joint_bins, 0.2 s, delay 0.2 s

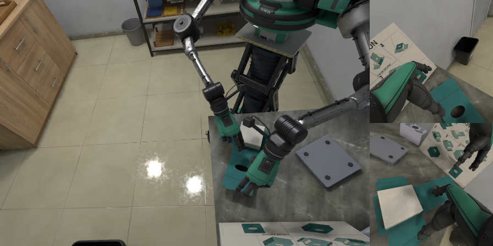R joints 63 13 -83 74 74 -46 0, 465 132 74, -14 10 -99, 50 86 1, 96, tips 15 -13 123, 23 105 125, 6 106 126, -10 40 66, -21 39 60. L joints 55 48 -55 83 52 -60 47, 608 263 155, 1 -23 -97, -98 -21 4, 96, tips 15 12 123, 24 -106 124, 7 -106 125, -10 -40 66, -21 -39 60. Torso joints 416. Base. Camera 854 318 834, -35 -43 -83, -65 75 -12

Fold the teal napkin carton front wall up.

128 128 128 128 128 128 128 255 128 128 128 128 128 128 128 128 128 128 128 128 128 128 128 122 127 128 124 121 133 136 255 128 128 128 128 128 128 128 128 128 128 128 128 128 128 128 128 128 128 128
